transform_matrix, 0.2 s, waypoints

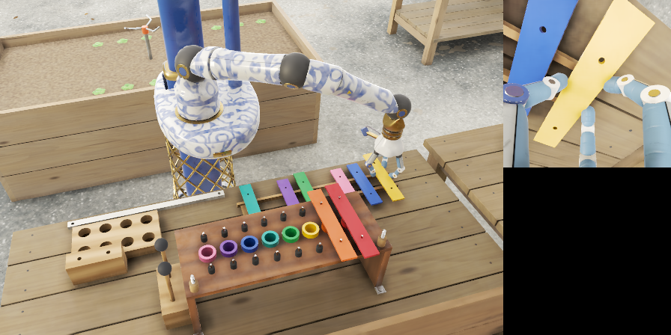R 361 538 40, 0 0 -100, 0 100 0, 44, tips 0 -33 147, 24 16 145, -24 15 145. Base. Camera 1298 -126 1040, -72 17 -67, 26 97 -3
matrix: -1.000 -0.003 -0.002 0.361 -0.003 1.000 0.001 0.538 0.002 0.001 -1.000 0.040; gripper: 0.044; thumb: 0.000 -0.033 0.147; index: 0.024 0.016 0.145; middle: -0.024 0.015 0.145
base: 0.000 0.000 0.000

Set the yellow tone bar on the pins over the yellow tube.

matrix: -1.000 -0.003 -0.004 0.367 -0.003 1.000 0.000 0.528 0.004 0.000 -1.000 0.080; gripper: 0.030; thumb: 0.000 -0.021 0.143; index: 0.021 0.007 0.143; middle: -0.020 0.006 0.142
